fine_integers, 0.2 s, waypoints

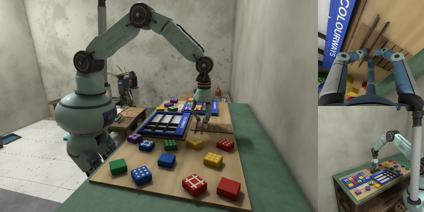R 574 -37 51, -1 0 -100, 100 -1 -1, 21, tips 0 -19 147, 16 9 147, -16 10 147. Base. Camera 597 -852 366, -27 92 -29, 96 26 -5
57421,-3722,5110,-22302,-22110,115,2146,0,-1869,14650,1623,933,14652,-1616,954,14681,0,0,0

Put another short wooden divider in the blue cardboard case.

57421,-3722,4110,-22318,-22130,60,2179,0,-1902,14574,1746,923,14678,-1655,982,14633,-24,41,0
